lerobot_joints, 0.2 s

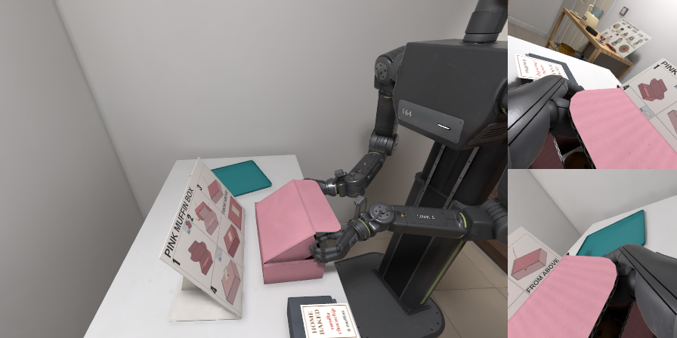R joints -16 6 -33 104 -78 -61 170, 434 -130 136, 95 18 -26, 16 -98 -9, 3, tips 13 45 101, 17 61 105, 3 60 105, -11 57 102, -23 75 92. L joints -14 5 -27 103 -70 -37 159, 472 86 136, 83 -49 -26, -48 -87 9, 4, tips 13 -44 101, 18 -60 105, 3 -60 105, -10 -57 102, -23 -74 92. Torso joints 814. Base. Camera 722 469 661, -19 -82 -54, -97 25 -4
{"right_j1.pos": -16.3, "right_j2.pos": 6.1, "right_j3.pos": -32.9, "right_j4.pos": 103.8, "right_j5.pos": -78.4, "right_j6.pos": -61.3, "right_j7.pos": 170.3, "right_grip.pos": 4, "right_thumb_x.pos": 13.4, "right_thumb_y.pos": 44.5, "right_thumb_z.pos": 101.0, "right_index_x.pos": 17.5, "right_index_y.pos": 60.9, "right_index_z.pos": 105.2, "right_middle_x.pos": 3.2, "right_middle_y.pos": 60.4, "right_middle_z.pos": 104.9, "right_ring_x.pos": -10.6, "right_ring_y.pos": 57.1, "right_ring_z.pos": 101.9, "right_little_x.pos": -23.1, "right_little_y.pos": 74.6, "right_little_z.pos": 91.8, "left_j1.pos": -14.3, "left_j2.pos": 5.2, "left_j3.pos": -27.4, "left_j4.pos": 102.6, "left_j5.pos": -70.2, "left_j6.pos": -37.5, "left_j7.pos": 159.2, "left_grip.pos": 5, "left_thumb_x.pos": 13.3, "left_thumb_y.pos": -43.6, "left_thumb_z.pos": 100.8, "left_index_x.pos": 17.8, "left_index_y.pos": -59.8, "left_index_z.pos": 104.9, "left_middle_x.pos": 3.3, "left_middle_y.pos": -59.9, "left_middle_z.pos": 104.9, "left_ring_x.pos": -10.4, "left_ring_y.pos": -57.5, "left_ring_z.pos": 102.0, "left_little_x.pos": -23.1, "left_little_y.pos": -74.3, "left_little_z.pos": 92.0, "t1.pos": 814.5, "forward.pos": 0.0, "left.pos": 0.0, "turn_left.pos": 0.0}

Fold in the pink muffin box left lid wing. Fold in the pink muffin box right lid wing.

{"right_j1.pos": -16.2, "right_j2.pos": 6.1, "right_j3.pos": -32.9, "right_j4.pos": 103.7, "right_j5.pos": -78.2, "right_j6.pos": -61.1, "right_j7.pos": 170.2, "right_grip.pos": 8, "right_thumb_x.pos": 13.5, "right_thumb_y.pos": 42.1, "right_thumb_z.pos": 101.0, "right_index_x.pos": 17.9, "right_index_y.pos": 61.1, "right_index_z.pos": 105.2, "right_middle_x.pos": 3.2, "right_middle_y.pos": 62.8, "right_middle_z.pos": 104.9, "right_ring_x.pos": -10.6, "right_ring_y.pos": 59.1, "right_ring_z.pos": 101.9, "right_little_x.pos": -23.1, "right_little_y.pos": 77.2, "right_little_z.pos": 90.8, "left_j1.pos": -14.2, "left_j2.pos": 5.2, "left_j3.pos": -27.5, "left_j4.pos": 102.5, "left_j5.pos": -69.9, "left_j6.pos": -37.4, "left_j7.pos": 158.9, "left_grip.pos": 8, "left_thumb_x.pos": 13.3, "left_thumb_y.pos": -41.7, "left_thumb_z.pos": 100.8, "left_index_x.pos": 17.8, "left_index_y.pos": -61.2, "left_index_z.pos": 104.9, "left_middle_x.pos": 3.3, "left_middle_y.pos": -62.4, "left_middle_z.pos": 104.9, "left_ring_x.pos": -10.4, "left_ring_y.pos": -59.4, "left_ring_z.pos": 102.0, "left_little_x.pos": -23.1, "left_little_y.pos": -76.9, "left_little_z.pos": 90.9, "t1.pos": 814.4, "forward.pos": 0.0, "left.pos": 0.0, "turn_left.pos": 0.0}
